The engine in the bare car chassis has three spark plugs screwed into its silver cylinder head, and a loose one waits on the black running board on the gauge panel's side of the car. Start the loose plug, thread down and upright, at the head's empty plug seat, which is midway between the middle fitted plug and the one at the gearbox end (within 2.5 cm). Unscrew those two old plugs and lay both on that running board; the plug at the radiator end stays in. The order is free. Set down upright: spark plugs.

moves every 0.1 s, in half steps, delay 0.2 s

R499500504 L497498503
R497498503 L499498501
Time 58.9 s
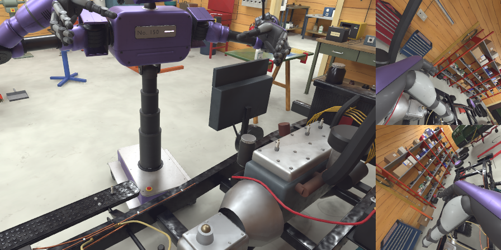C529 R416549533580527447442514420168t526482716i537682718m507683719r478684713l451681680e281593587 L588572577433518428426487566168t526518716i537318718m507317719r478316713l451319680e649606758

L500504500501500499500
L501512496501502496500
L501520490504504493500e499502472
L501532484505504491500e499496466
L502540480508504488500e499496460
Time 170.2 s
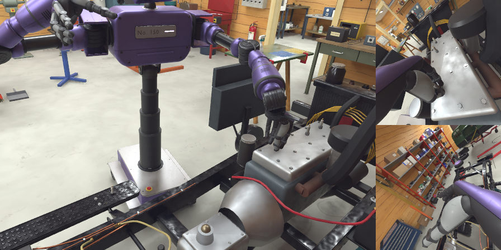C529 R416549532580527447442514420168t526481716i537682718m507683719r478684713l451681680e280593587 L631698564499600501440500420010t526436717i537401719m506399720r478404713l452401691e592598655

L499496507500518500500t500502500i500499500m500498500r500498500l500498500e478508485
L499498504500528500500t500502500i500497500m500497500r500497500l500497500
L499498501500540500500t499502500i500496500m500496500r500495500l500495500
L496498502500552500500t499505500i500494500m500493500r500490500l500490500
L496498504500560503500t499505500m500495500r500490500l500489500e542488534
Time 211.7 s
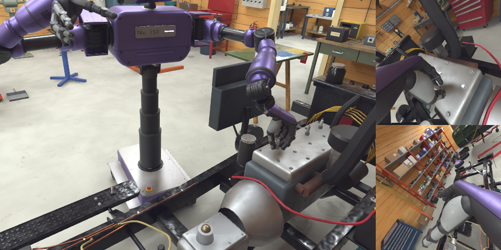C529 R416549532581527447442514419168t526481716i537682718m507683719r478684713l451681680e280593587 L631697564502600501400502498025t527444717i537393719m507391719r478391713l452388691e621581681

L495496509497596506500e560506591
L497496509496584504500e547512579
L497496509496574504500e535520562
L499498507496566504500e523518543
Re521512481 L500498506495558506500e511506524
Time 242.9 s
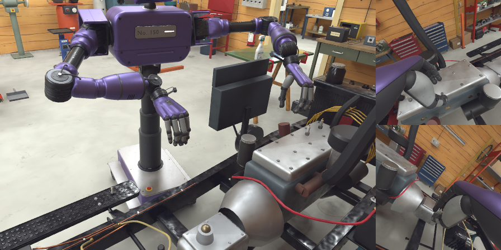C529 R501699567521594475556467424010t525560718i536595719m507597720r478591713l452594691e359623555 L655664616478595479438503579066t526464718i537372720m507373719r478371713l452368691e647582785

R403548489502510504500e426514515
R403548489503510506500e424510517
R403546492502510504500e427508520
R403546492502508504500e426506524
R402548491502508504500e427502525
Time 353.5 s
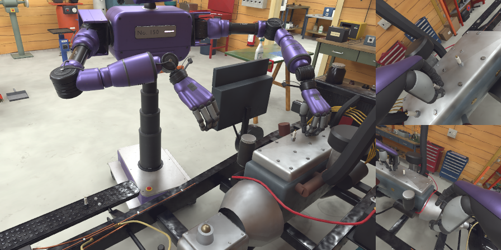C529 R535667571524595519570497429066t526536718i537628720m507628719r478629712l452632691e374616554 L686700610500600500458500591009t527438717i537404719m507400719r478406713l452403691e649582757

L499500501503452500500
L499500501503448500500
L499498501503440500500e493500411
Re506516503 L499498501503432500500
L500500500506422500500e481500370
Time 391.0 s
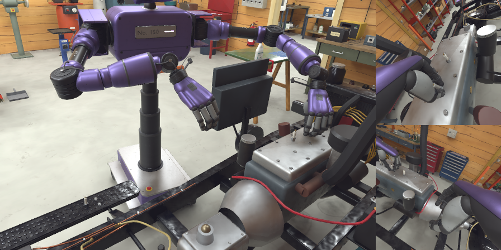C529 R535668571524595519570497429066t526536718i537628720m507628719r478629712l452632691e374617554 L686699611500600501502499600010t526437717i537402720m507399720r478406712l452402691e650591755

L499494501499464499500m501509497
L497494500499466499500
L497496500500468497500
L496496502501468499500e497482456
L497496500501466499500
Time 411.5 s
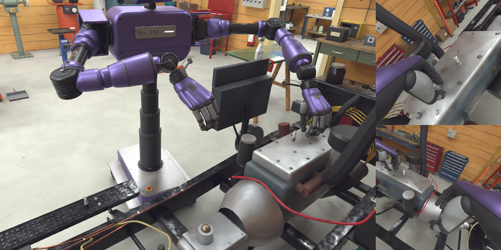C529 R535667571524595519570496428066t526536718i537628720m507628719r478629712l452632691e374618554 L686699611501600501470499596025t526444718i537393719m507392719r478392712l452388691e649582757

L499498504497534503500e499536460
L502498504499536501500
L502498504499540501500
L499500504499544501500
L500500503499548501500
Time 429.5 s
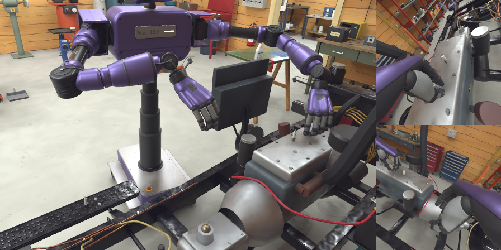C529 R535667571524595519570497429066t526536718i537628720m507628719r478629712l452632691e374616554 L686699612500600502514498599010t526437717i537403720m507398719r478405713l451401691e649592751

L497494500499464499500i498512496
L497494500500466500500
L499494499501466499500
L499496501501468499500e499494463
L499496501501468499500
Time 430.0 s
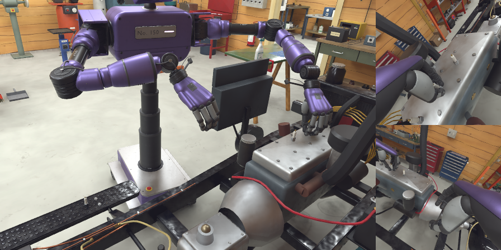C529 R535667571524595519570497429066t526536718i537628720m507628719r478629712l452632691e374617554 L686699611499600500473500596009t527436717i537403720m507399719r478406713l451402691e649582757

L499496501501466499500e499504463
L500496500501462499500
L500496500501460499500
L500496500501454499500
L500496500503448500500
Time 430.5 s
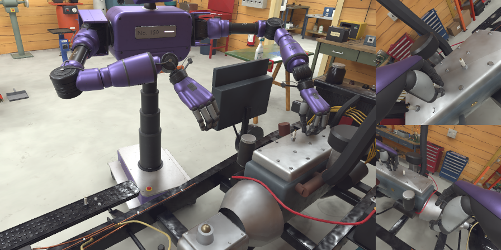C529 R535667571524595519570497429066t526536718i537628720m507628719r478629712l452632691e374617554 L686699611500600500441500581009t527436717i537403720m507399719r478406713l451402691e649582756

L500496500503440500500e492498408
L501496499503432500500
L501496499504420498500e481500368
L503496500506412500500
L504496498507404501500e460510326
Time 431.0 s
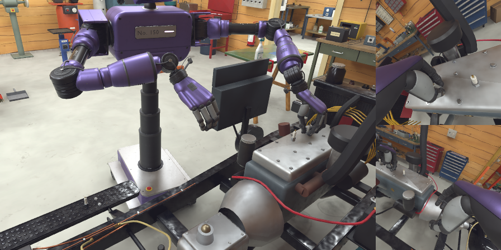C529 R535667571524595519570497428066t526536718i537628720m507628719r478629712l452632691e374617554 L686698610499600497405500531009t527436717i537403720m507399719r478406713l451402691e648581742

L503496500507400501500
L501496501508404500500e440534324
L501496501508410500500
L500496503508420500500e427548347
L499496504506428500500e423542360
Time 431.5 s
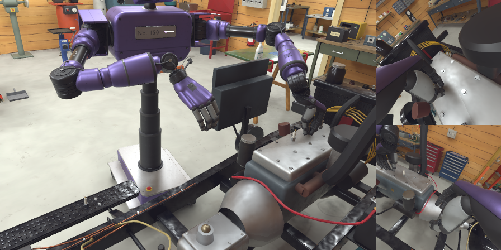C529 R535668571524595519570496428066t526536718i537628720m507628719r478629712l452632691e374617554 L688698610499600497413498451009t526436717i537403720m507399719r478406712l451402691e641583715

L497494506504438498500
L497494509504444498500
L497492509503454500500
L495488509501466499500
L493486510501482499500
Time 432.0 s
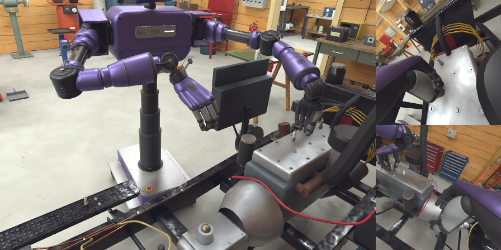C529 R535668571524595519570497428066t526536718i537628720m507628719r478629712l452632691e374617554 L688698610499600500463499407009t526436717i537403720m507398719r478406712l451402691e625593686

L493486510501494499500
hold
hold
L495492509500508500500t502487496i500508497m501505498
L495496509500514500500t500497499i500502499m500501499
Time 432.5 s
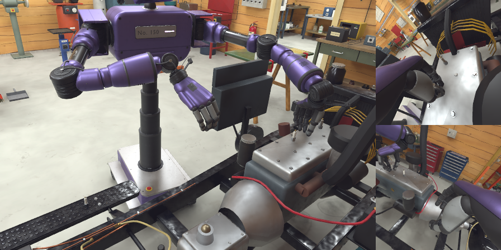C529 R535667571524595519570497429066t526536718i537628720m507628719r478629712l452632691e374616554 L688698610500600500472500404009t526436717i537403720m507398719r478406712l451402691e622595682

L495496506500524500500t500501500i500499500m500499500r500499500l500499500
L496496504499534501500t499502500i499497500m500497500r500497500l500497500e503496500
L494496503500546503500t500503500i500496500m500496500r500496500l500496500
L494496503500556503500t499505500i500493500m500495500r500492500l500492500
L494498503500566503500t500506500i500492500r500488500l500489500
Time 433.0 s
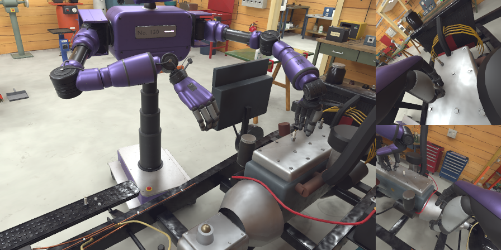C529 R535668571524595519570497429066t526536718i537628720m507628719r478629712l452632691e374617554 L689698610501600500452501413014t526439717i537401720m507396719r478404712l451400691e628591689

L494500503500572503500t500503500e529484554
L494500503499582504500
Re509506503 L492498503499594504500l500498500e536482588
L492496506499600504500e536486605
L492496506497602503500e532496606
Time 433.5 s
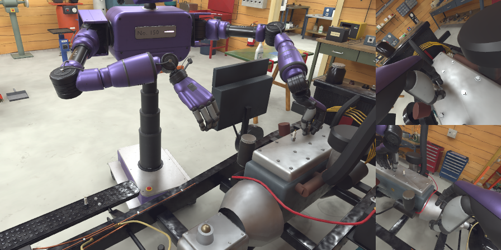C529 R535668571524595520570497429066t526536718i537628720m507628719r478629712l452632691e374617554 L688698610501600502403501475026t526444717i537392719m507392720r478391712l451388691e642579717

L493500507496596504500e526510601
L495500509496586504500e519516586
L496496507494574503500e511514565
L496496507494564503500e507518542
Re507510504 L497496506494556503500
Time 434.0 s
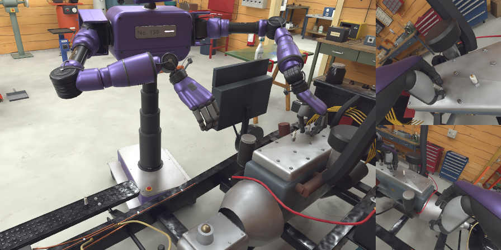C529 R535667571524595519570497429066t526536718i537628720m507628719r478629712l452632691e374617554 L686698610501600503419499558026t526444717i537392719m507392720r478391713l451388691e648578746

L500494506494548503500e503528517
L499500510496544502500
L502498504494540503500
L500496503494536503500
L500496506496534502500
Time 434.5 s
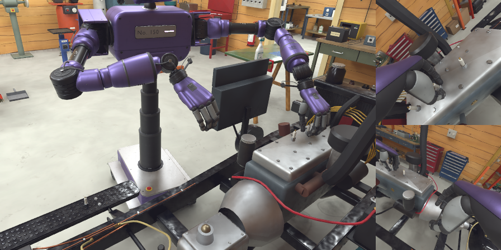C529 R535667571525595519570496428066t526536718i537628720m507628719r478629712l452632691e374618554 L686698611500600502456498590026t526444717i537392720m507392720r478391713l451388691e649582756

L500498506497532500500
L502498504499532501500
L499498504499532501500
L497498503499536501500
L499498504499538501500
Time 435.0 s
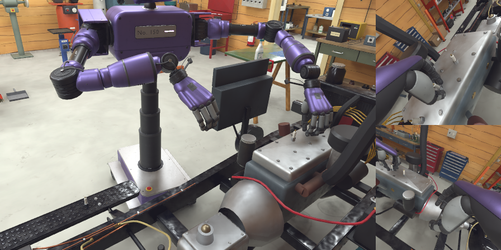C529 R535667571525595519570496428066t526536718i537628720m507628719r478629712l452632691e374618554 L686698611501600501488499599026t526444717i537392720m507392720r478391713l451388691e650587757

L500500503499542501500
L500500503499546501500e494536421
L497500503500550503500
L499496501500550503500
L497498503501542501500
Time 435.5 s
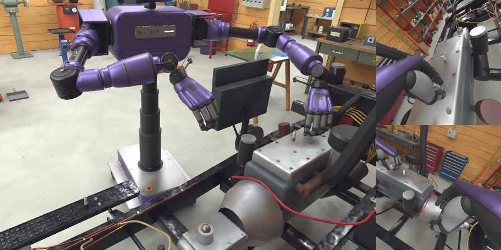C529 R535667571525595519570496428066t526536718i537628720m507628719r478629712l452632691e374618554 L687698612501600500527500596026t526444717i537392720m507392720r478391713l451388691e649594752

L497500503501528501500
L496500502504512501500
hold
L496498502
hold
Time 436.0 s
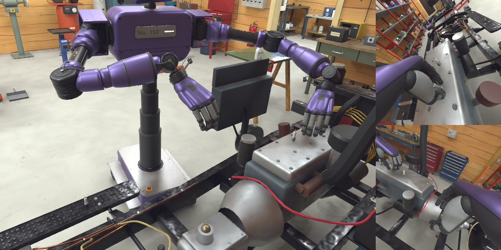C529 R535667571524595519570497429066t526536718i537628720m507628719r478629712l452632691e374618554 L686698612500600500553500585026t526444717i537392720m507392720r478391713l451388691e648599739

Lt500496500i500505500m500506500r500505500l500504500
L497498503500494500500
L497498503500488500500t500496500i500506500m500506500l500504500
L499496504499484499500t500496501i500506500m500506500r500505500l500504500
L500496503499480499500t500496500i500506500m500506500l500504500
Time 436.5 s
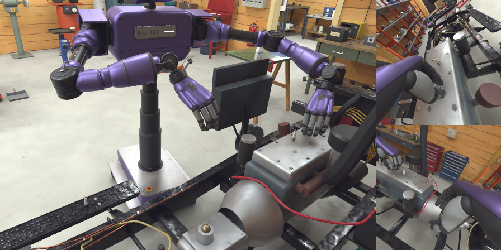C529 R535667571524595519570497429066t526536718i537628720m507628719r478629712l452632691e374618554 L686698612500600501550499587017t526441717i537397720m507397720r478395713l451391691e648598740

L499496501497468500500t500495500i500506500m501501499r500505500l500504500e502494504
L499498501499458499500t501494498i500503499m501503498r501507500l500508500
L499496504499454499500t501485495i500506497m501505497
L497498503497454500500t502478493i499510496m500508497r500504500
L497496503497456500500t502478493i499511496m500509497
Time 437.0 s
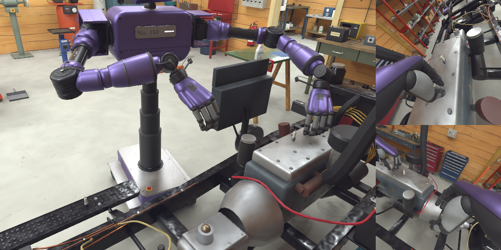C529 R535667571524595519570497429066t526536718i537628720m507628719r478629712l452632691e374618554 L686698612500600502518498598011t526437718i537401720m507399720r478405713l451401691e649593751

L497496503497460500500i499511496r500501500l501501500e500480492
L497496500499464499500i499512496m501509496
L497496500499466499500
L499496501500466497500
L499496501501466499500
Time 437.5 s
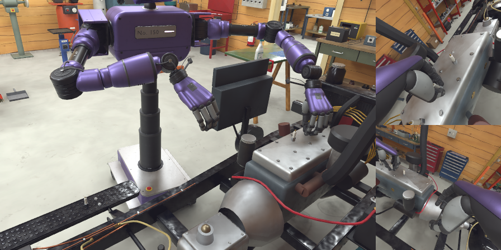C529 R535667571524595519570497429066t526536718i537628720m507628719r478629712l452632691e374618554 L686698611500600500479500598009t526436717i537402719m507400720r478406713l452403691e649585758

L497496500501466499500e497482456
L497496500500466500500
Re507504501 L497496500501464499500e498508458
L497496500501458499500
L497498500503452500500
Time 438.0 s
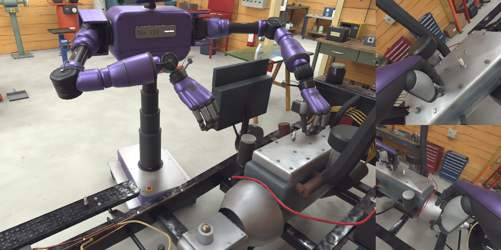C529 R535667571524595519570497429066t526536718i537628720m507628719r478629712l452632691e374617554 L686698611500600500447500585009t527436717i537402720m507399720r478407713l452403691e649582757

L499498499503448500500
L499496499503440500500
L500496500503430500500e488498390
L501496499504420498500
L501496499506412500500
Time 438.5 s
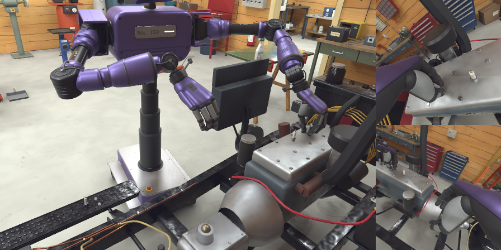C529 R535667571524595519570497429066t526536718i537628720m507628719r478629712l452632691e374617554 L686698610499600498410500543009t527436717i537402720m507399720r478407713l452403691e649582746

L501496499506404500500e460512329
L503496500507402501500
L503496500508406500500
L501498501508412500500e432546335
L500498503506422500500e428536348
